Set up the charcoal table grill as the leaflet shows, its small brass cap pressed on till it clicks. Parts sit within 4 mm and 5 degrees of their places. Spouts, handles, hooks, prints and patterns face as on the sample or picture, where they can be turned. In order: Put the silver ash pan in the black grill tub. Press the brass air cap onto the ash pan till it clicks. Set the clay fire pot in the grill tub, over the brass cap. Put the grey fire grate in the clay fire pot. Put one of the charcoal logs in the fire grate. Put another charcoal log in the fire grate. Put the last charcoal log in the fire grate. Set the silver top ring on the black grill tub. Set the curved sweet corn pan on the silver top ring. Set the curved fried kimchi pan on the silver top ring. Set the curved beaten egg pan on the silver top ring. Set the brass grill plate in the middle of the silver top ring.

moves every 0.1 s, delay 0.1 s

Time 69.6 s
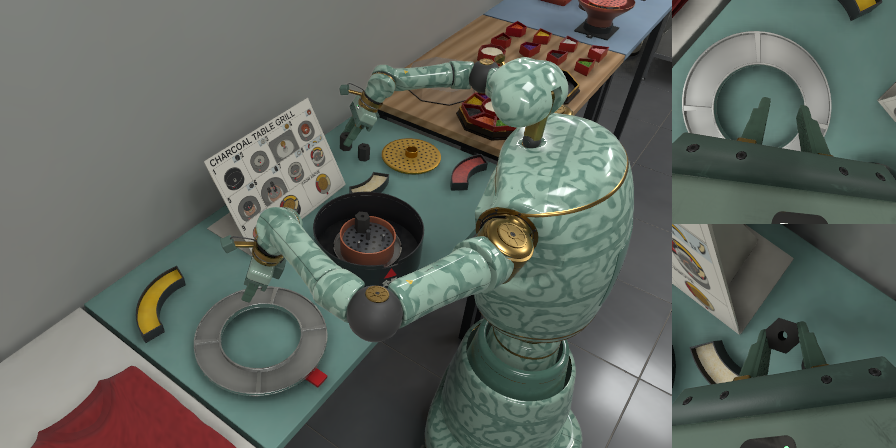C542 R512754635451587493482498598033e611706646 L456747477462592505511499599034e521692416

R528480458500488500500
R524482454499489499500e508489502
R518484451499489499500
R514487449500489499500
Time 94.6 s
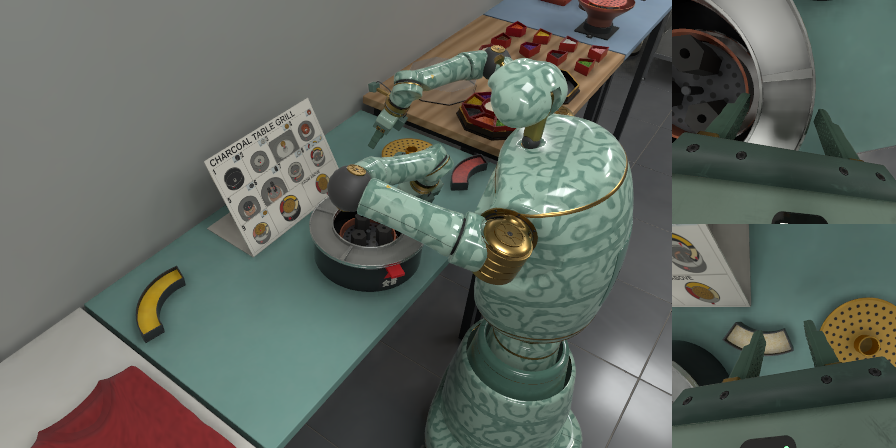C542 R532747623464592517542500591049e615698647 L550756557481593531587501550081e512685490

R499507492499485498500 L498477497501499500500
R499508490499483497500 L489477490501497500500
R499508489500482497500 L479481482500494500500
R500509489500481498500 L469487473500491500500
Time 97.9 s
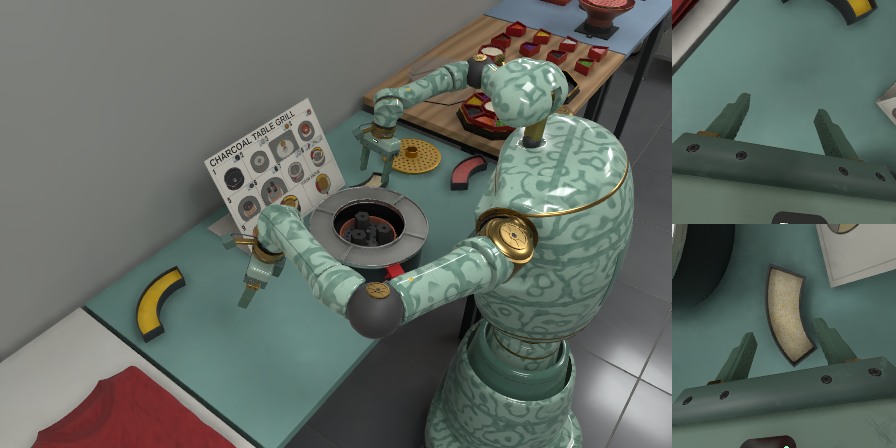C542 R530765605484598486431499572072e604703643 L455745477460591504511500599081e521690416

R497516498
R498516498
R499514499
R500510500500499501500
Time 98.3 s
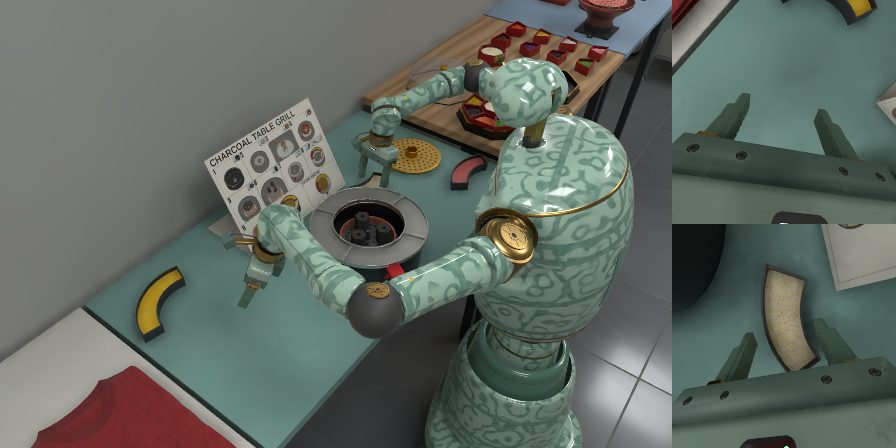C542 R529772605485598487431499572072e602706642 L455745477460591504512500599081e521690416

R501506500
hold
hold
R500499500500500500460
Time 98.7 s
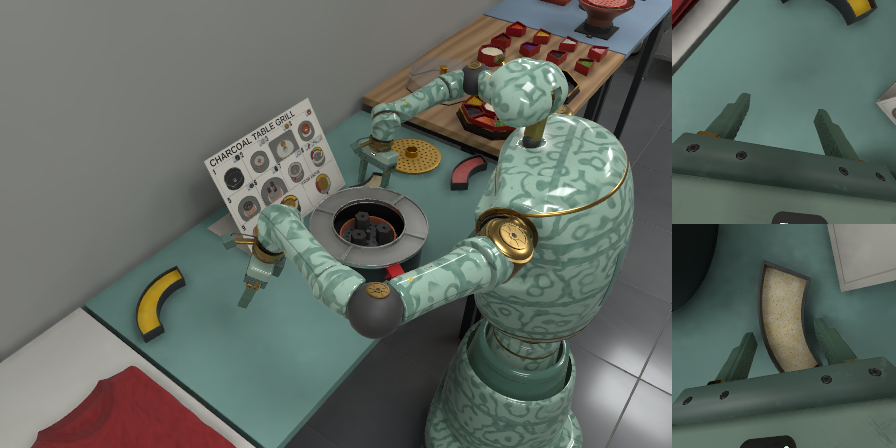C542 R529775605484598486430499572072e602707642 L455745477460591504512500599081e521690416

R500499500500500500460
R500499500500500500460
R500499500500500500490
R500499500500500500490
R501499499500500500490
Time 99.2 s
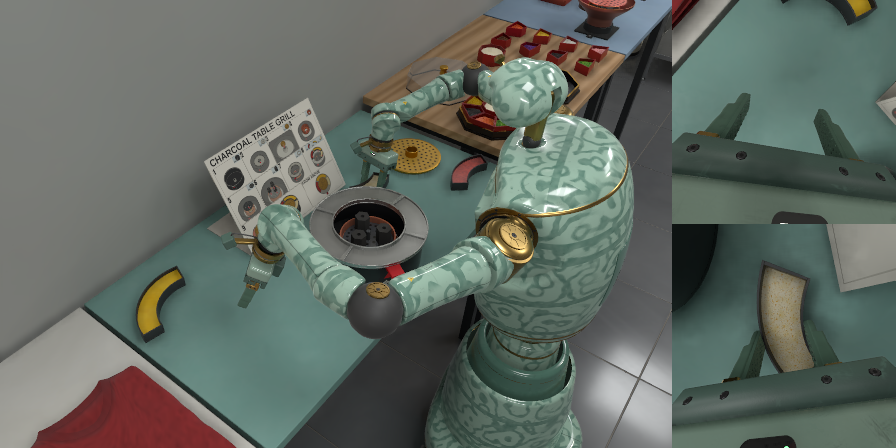C542 R529775605484598486430499572049e602707642 L455745477460591504512500599081e521690416

hold
hold
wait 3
R500495500
R500488500
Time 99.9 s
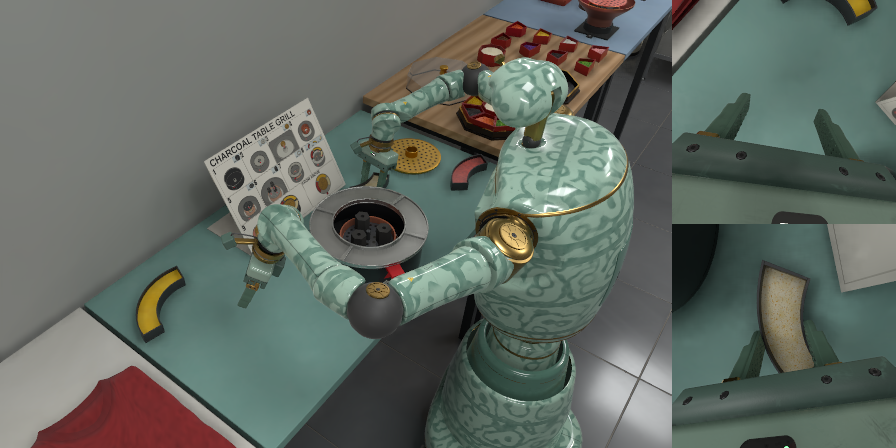C542 R529774605484598486430499572049e602707642 L455745477460591504512500599081e521690416

R501475499500496500500
R502464498500492500500
R503456495500487500500
R505454491500483500500
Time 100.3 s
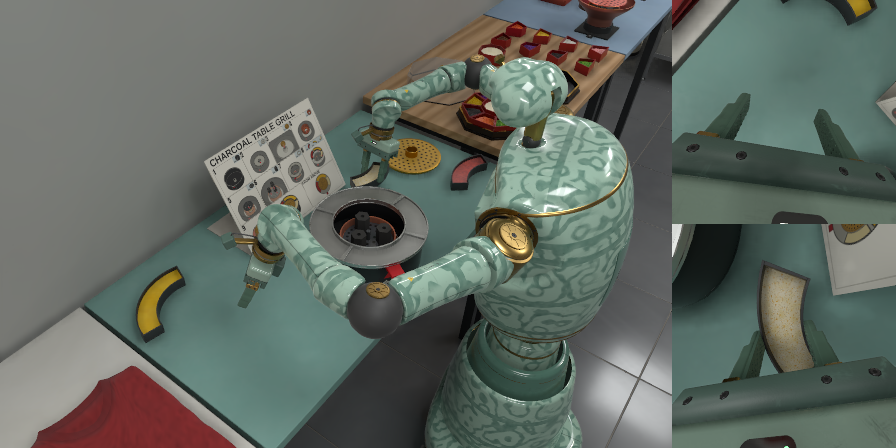C542 R529760604486598485422499563049e603700643 L455745477460591504512500599081e521690416

R507457486500482500500
R509461481501481500500
R512468475501481500500
R514475469500481500500
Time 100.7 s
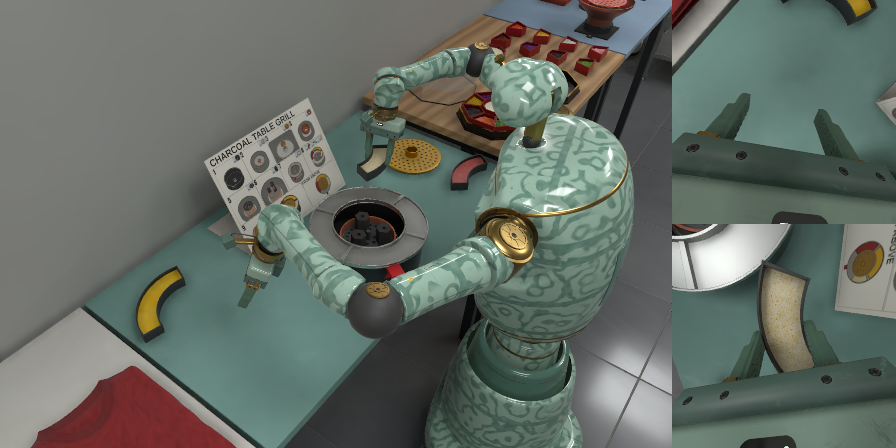C542 R533743595490598482408498539049e602690641 L455745477460591504512500599081e521690416

R517483462499481500500
R519489457500482500500
R521495454500482499500e484491489
R521499452499482499500
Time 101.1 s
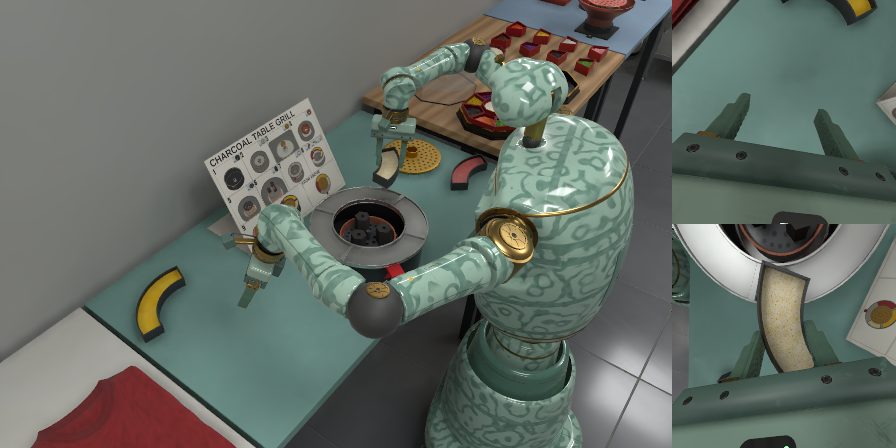C542 R540738580495598481401498514049e598687639 L455745477460591504512500599081e521690416

R520501454499483500500
R520502455500484500500
R519503458500485500500
R517505462499487500500
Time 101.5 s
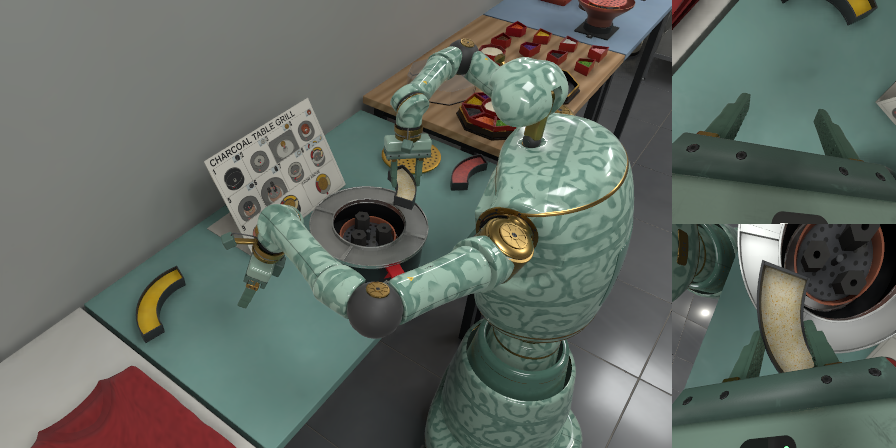C542 R549739559501598481401499488049e589685632 L455745477460591504512500599081e521690416

R512504472499491500500
R508503483499494500500
R504501492
R501499498500499500500
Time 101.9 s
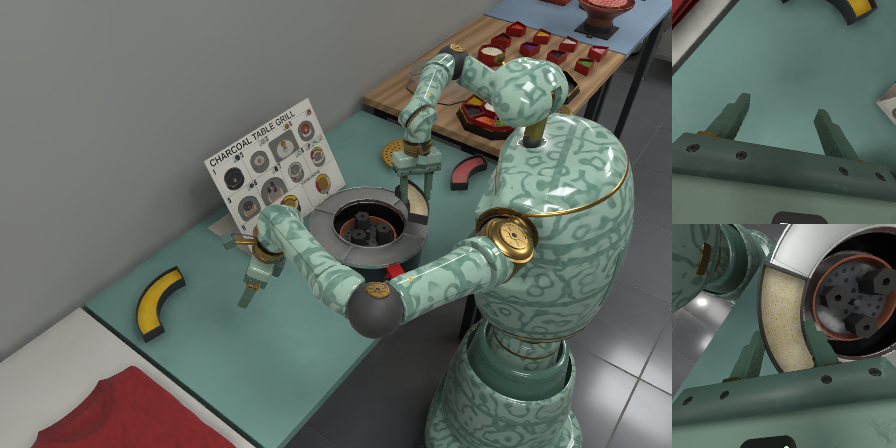C542 R554741548504598480403499476049e581686625 L455745477460591504512500599081e521690416

R500499500
hold
hold
R500502499
R500505499500501500500
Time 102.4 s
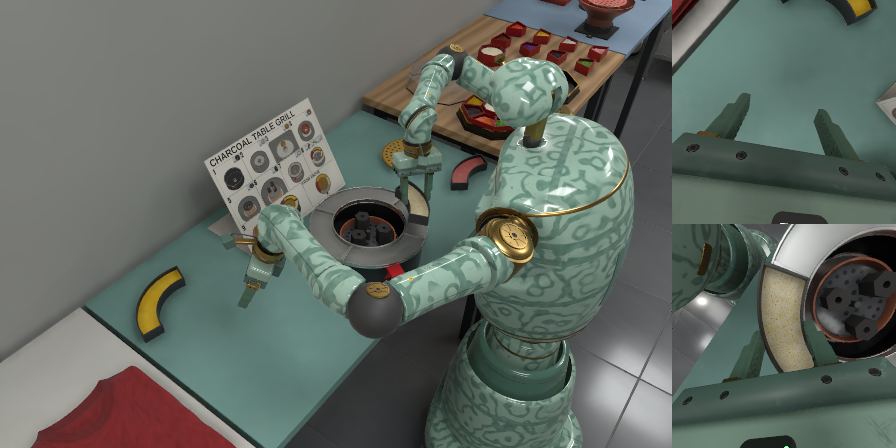C542 R553741548504598481403499475049e581686625 L455745477460591504512500599081e521690416

R500508499499502500500
R500511498
R501511499
R501510500
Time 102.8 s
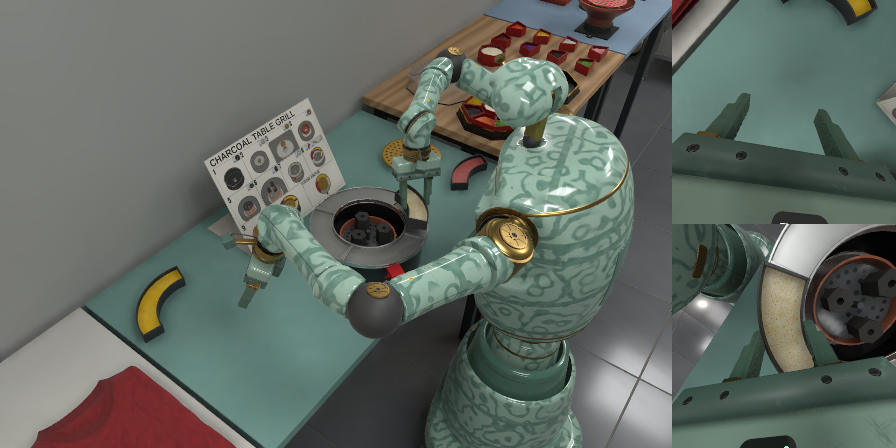C542 R553745548504598480403499477049e580689625 L455745477460591504512500599081e521690416

R500509500
R500507500
R501505500
R501505500
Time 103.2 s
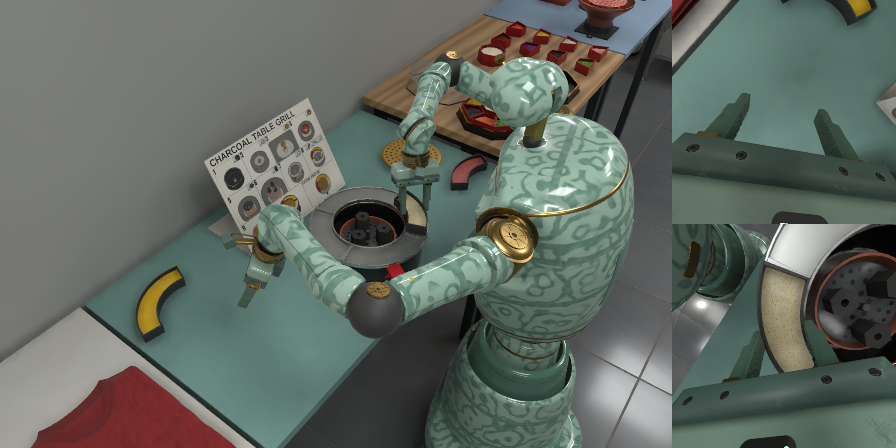C542 R553749548503598479403498477049e580691626 L455745477460591504512500599081e521690416

hold
hold
R501501500
R501499500
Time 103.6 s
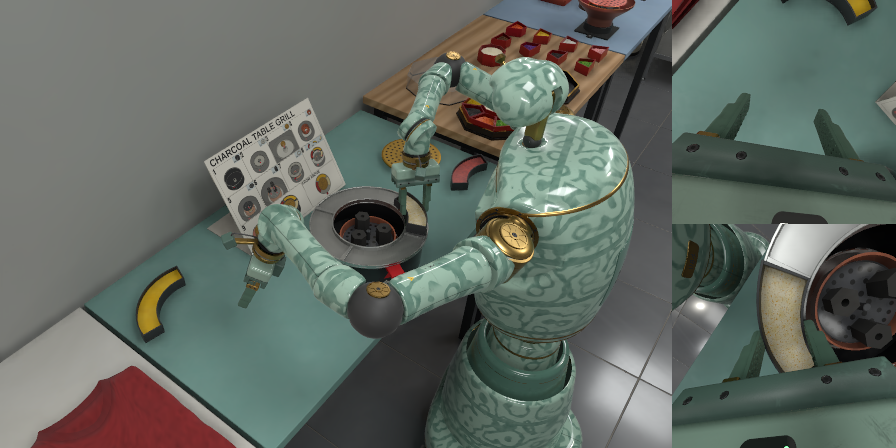C542 R553750548503598479403498477049e580692626 L455745477460591504512500599081e521690416

R501495500
R501490500
R501487500
R501488500
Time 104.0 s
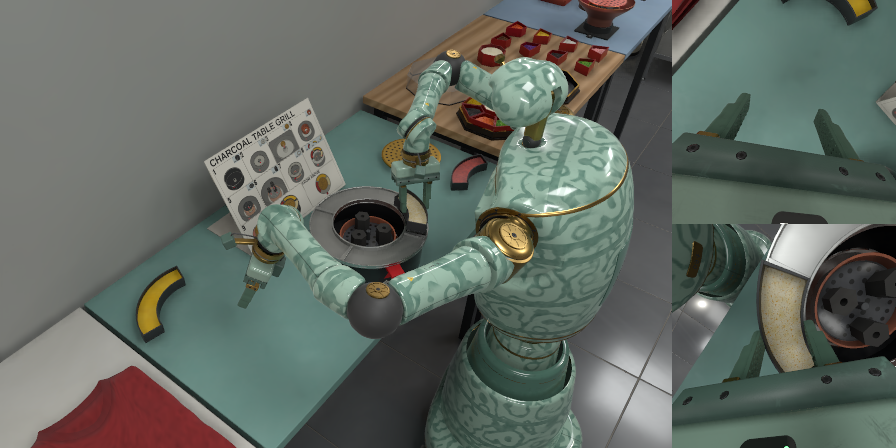C542 R553746548504598480403499477049e580689625 L455745477460591504512500599081e521690416

R500491500
R500494500
hold
R501498500
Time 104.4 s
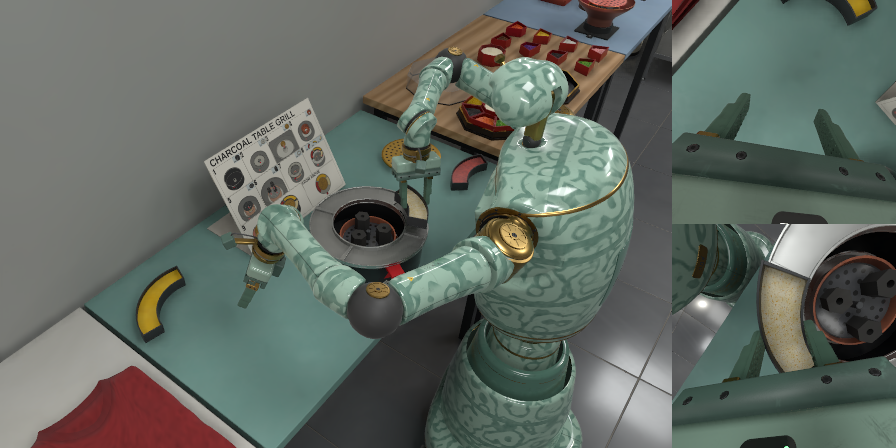C542 R553744548504598480403499477049e580688625 L455745477460591504512500599081e521690416

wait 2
R500501500501501500500
R500503500
R501505499502500500500
R501507499502500500500
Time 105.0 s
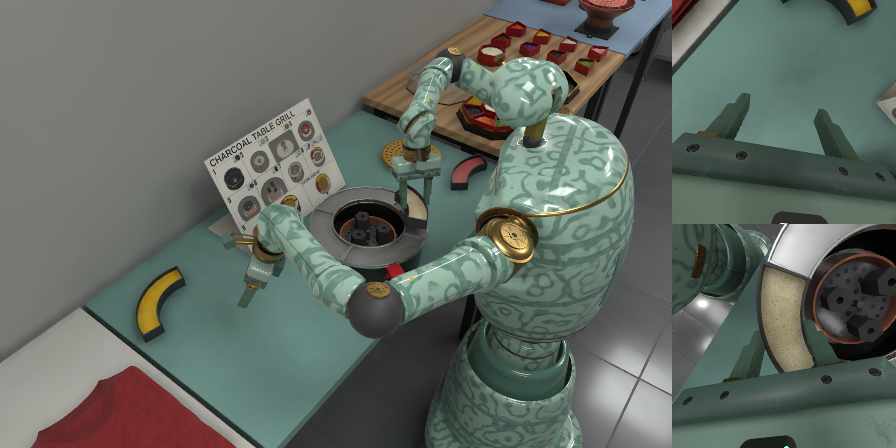C542 R553744548504598481403499478049e580688625 L455745477460591504512500599081e521690416

R501507500
R501507500
R501507500
R501506500
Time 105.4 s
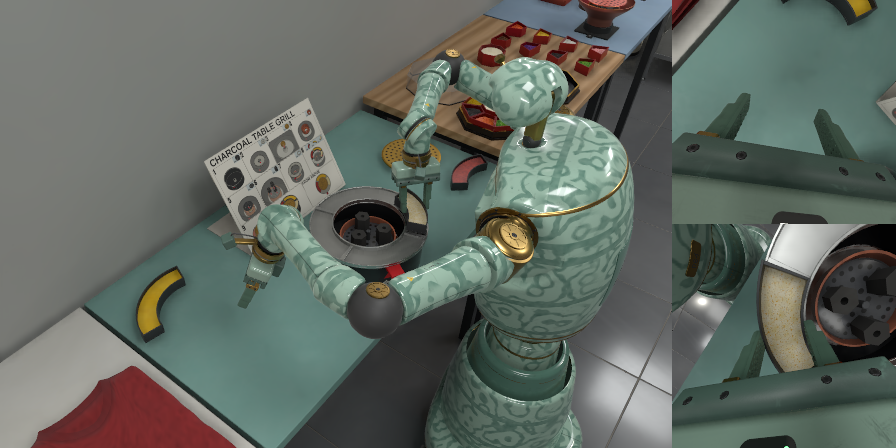C542 R553748548504598482402500478049e579689624 L455745477460591504512500599081e521690416

R500504500
R501504500501500499500
R501504500
hold
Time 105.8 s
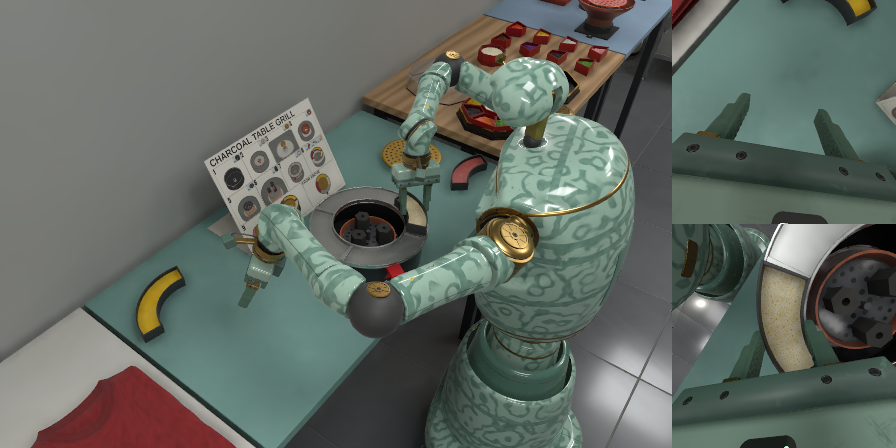C542 R553749548503598481403499478049e579691625 L455745477460591504512500599081e521690416

hold
R501502500
R500500500
R500499501502499499500
R501499502503499500500
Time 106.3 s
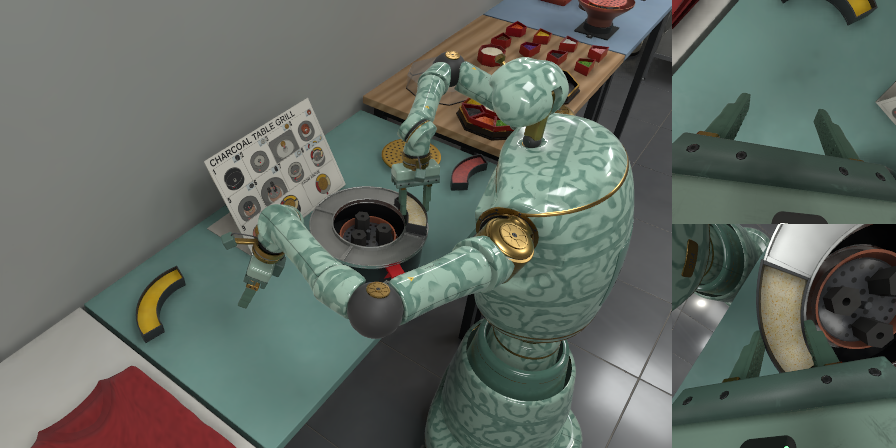C542 R553749548504598481403499478049e579691625 L455745477460591504512500599081e521690416

R501501502503499500500
R501503501502499500500
R501504501
R501504501
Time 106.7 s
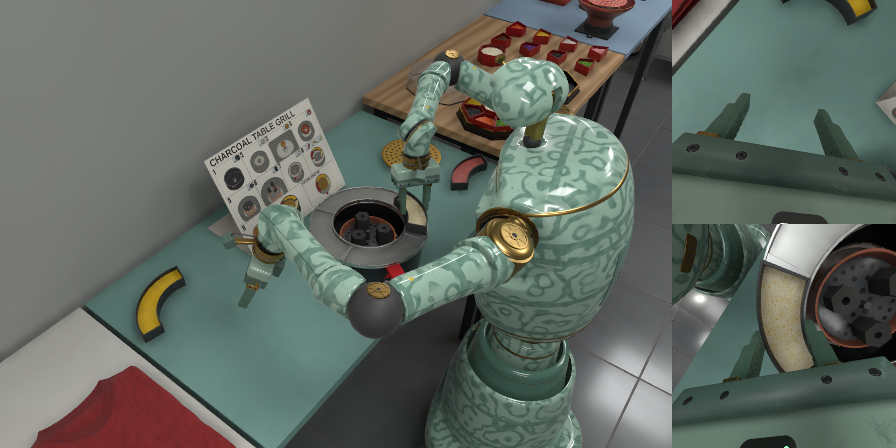C542 R553749548503599483403499476049e579690624 L455745477460591504512500599081e521690416

hold
hold
R501502501
R501500501
R501498501503500499500
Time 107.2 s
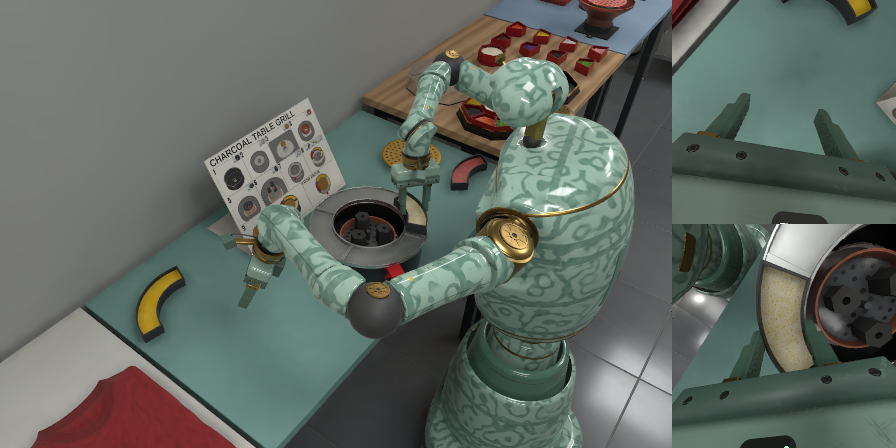C542 R553750548503599483403499476049e579690624 L455745477460591504512500599081e521690416

R501496500
R500494499502499500500
R500495500
hold
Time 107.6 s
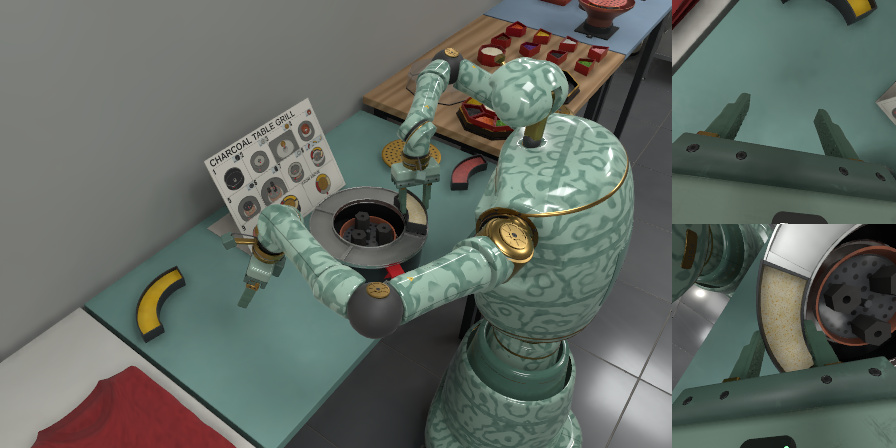C542 R553748548504599487403501475049e578687622 L455745477460591504512500599081e521690416

hold
hold
R501499500500500501500
hold
R500501501
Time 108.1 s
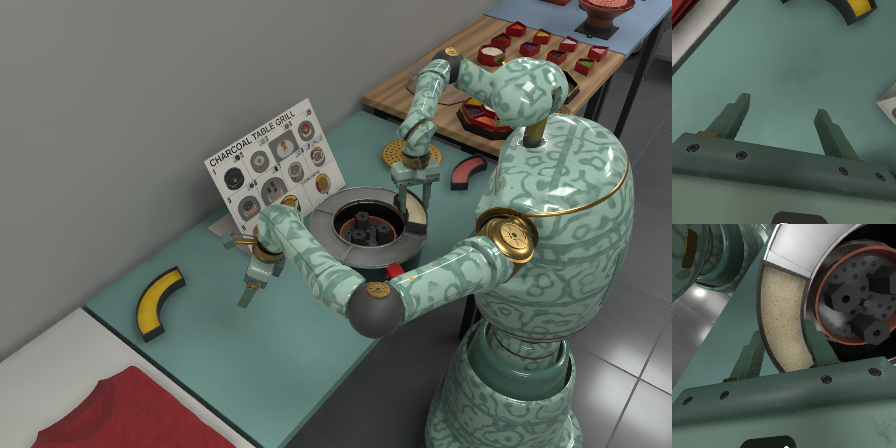C542 R553748549504599487403500475049e578687623 L455745477460591504512500599081e521690416

R500503501501500500500
R501504500
R501504499
R501503500
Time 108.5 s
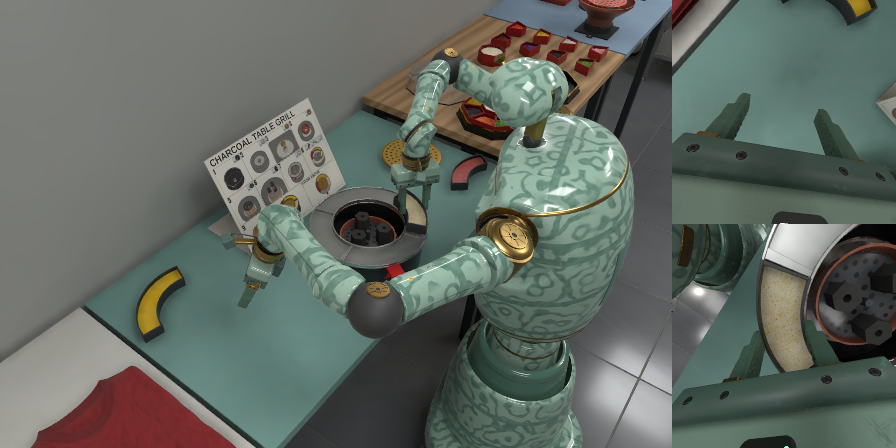C542 R553749549503599488403500475049e578688622 L455745477460591504512500599081e521690416

hold
hold
hold
R501500500500500500523
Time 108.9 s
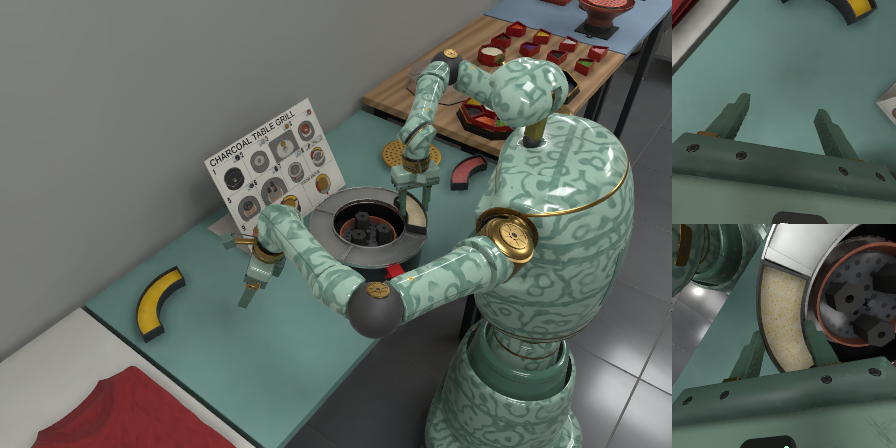C542 R553750549503599488403500475049e578688622 L455745477460591504512500599081e521690416

hold
hold
hold
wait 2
R500495500
